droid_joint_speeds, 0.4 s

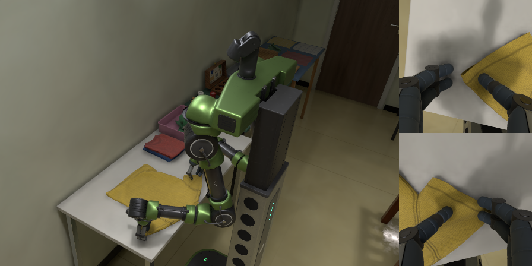R joints 13 -26 123 40 -94 96, 308 -200 18, 0 0 -100, -26 -97 0, 35, tips 0 -27 146, 12 26 147, -12 25 147. L joints 33 -24 122 40 -108 80, 289 275 18, 1 0 -100, 25 -97 0, 36, tips 0 27 146, 12 -25 147, -12 -26 146. Torso joints 629. Base. Camera -407 1178 1328, 38 -74 -55, -86 -50 8

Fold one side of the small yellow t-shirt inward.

[0.00, 0.00, 0.00, 0.00, 0.00, 0.00, 0.71, 0.000, 0.001, -0.003, 0.000, 0.000, 0.000, 0.000, 0.002, -0.002, -0.19, 0.07, 0.21, 0.06, -0.04, 0.41, 0.80, 0.000, -0.014, -0.005, 0.000, 0.012, -0.003, 0.000, 0.010, -0.003, 0.000, 0.000, 0.000, 0.000]
